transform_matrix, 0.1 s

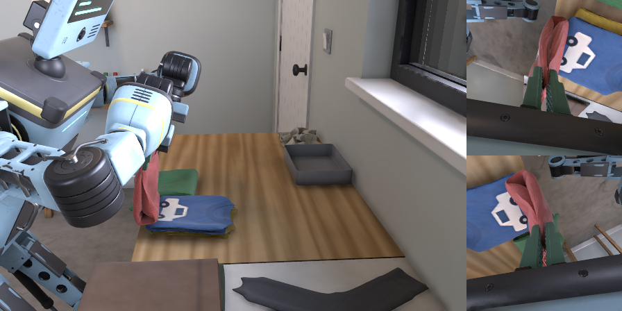R 348 -75 201, -25 35 -90, -96 0 27, 6. L 357 63 200, -26 -35 -90, 96 -1 -28, 8. Base. Camera 583 -1063 602, -2 93 -36, 100 2 0
right matrix: -0.093 -0.964 -0.250 0.348 -0.936 -0.001 0.353 -0.075 -0.340 0.266 -0.902 0.201; gripper: 0.006
left matrix: -0.089 0.961 -0.260 0.357 0.938 -0.007 -0.347 0.063 -0.335 -0.275 -0.901 0.200; gripper: 0.008
base: 0.000 0.000 0.000

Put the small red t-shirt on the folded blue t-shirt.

right matrix: -0.113 -0.948 -0.297 0.373 -0.936 0.000 0.353 -0.074 -0.334 0.318 -0.887 0.202; gripper: 0.004
left matrix: -0.106 0.946 -0.306 0.381 0.937 -0.007 -0.348 0.063 -0.332 -0.323 -0.886 0.202; gripper: 0.005
